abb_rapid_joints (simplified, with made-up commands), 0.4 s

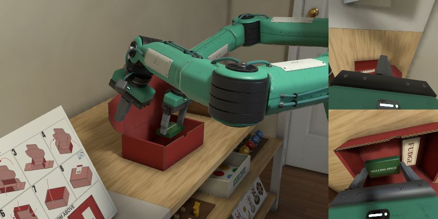R joints 87 3 -99 83 -104 80 -90, 599 101 79, 21 -2 -98, 14 99 0, 89. L joints 100 68 -99 108 79 -68 -55, 627 381 202, 43 -6 -90, 89 -12 43, 0. Torso joints 589. Base. Camera 19 1403 664, 40 -85 -35, -90 -43 2
T_ROB_R: MoveAbsJ [87.0,3.1,-98.7,83.0,-104.4,80.3,-89.6], v10, fine, tool0;
T_ROB_R: g_MoveTo 89.4;
T_ROB_L: MoveAbsJ [100.5,67.7,-99.2,108.0,79.4,-67.9,-54.9], v10, fine, tool0;
T_ROB_L: g_MoveTo 0.0;
Set_torso [588.7];
Set_base [0.0,0.0,0.0];

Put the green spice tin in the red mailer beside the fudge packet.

T_ROB_R: MoveAbsJ [83.4,2.4,-101.4,81.1,-107.5,76.9,-89.3], v150, fine, tool0;
T_ROB_R: g_MoveTo 86.9;
Set_base [-0.1,-0.1,0.0];
